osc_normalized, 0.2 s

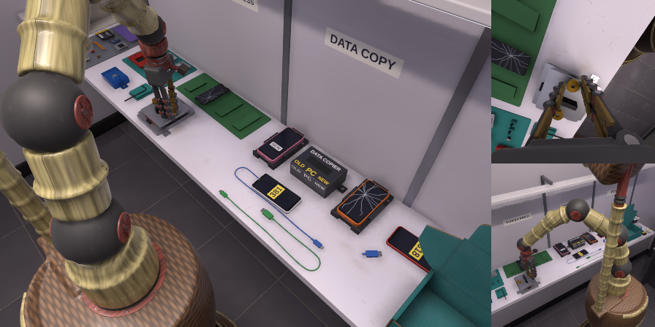R 448 393 958, -1 -1 -100, -90 -44 1, 36. Camera 9 -447 1723, 43 49 -75, 71 -70 -5

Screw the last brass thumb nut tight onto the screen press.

[0.000, 0.000, 0.000, 0.003, 0.003, 0.714, 0.45]
